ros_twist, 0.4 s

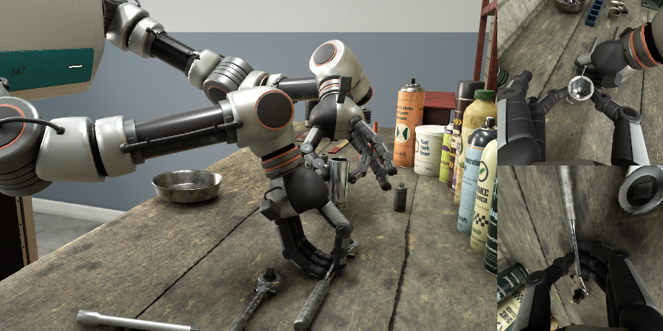R 739 -139 16, 45 -2 -89, -89 4 -45, 5, tips 0 -17 146, 23 5 145, 0 6 145, -23 6 145. L 731 -46 126, 21 -70 -68, -96 -28 0, 26, tips 0 22 144, 23 -79 144, 0 -21 146, -23 -78 145. Base. Camera 882 -809 342, -36 90 -26, 93 37 0

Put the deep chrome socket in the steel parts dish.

right_twist: {linear: {x: 0.000, y: 0.000, z: 0.000}, angular: {x: 0.00, y: 0.00, z: 0.00}}
right_gripper: {position: 0.000}
right_thumb: {thumb_x: 0.000, thumb_y: 0.000, thumb_z: 0.000}
right_index: {index_x: 0.000, index_y: 0.000, index_z: 0.000}
right_middle: {middle_x: 0.000, middle_y: 0.000, middle_z: 0.000}
right_ring: {ring_x: 0.000, ring_y: 0.000, ring_z: 0.000}
left_twist: {linear: {x: -0.190, y: 0.076, z: 0.087}, angular: {x: 0.01, y: 0.00, z: -0.14}}
left_gripper: {position: 0.011}
left_thumb: {thumb_x: 0.000, thumb_y: 0.000, thumb_z: 0.000}
left_index: {index_x: 0.000, index_y: 0.000, index_z: 0.000}
left_middle: {middle_x: 0.000, middle_y: 0.000, middle_z: 0.000}
left_ring: {ring_x: 0.000, ring_y: 0.000, ring_z: 0.000}
cmd_vel: {linear: {x: 0.000, y: 0.000}, angular: {z: 0.000}}
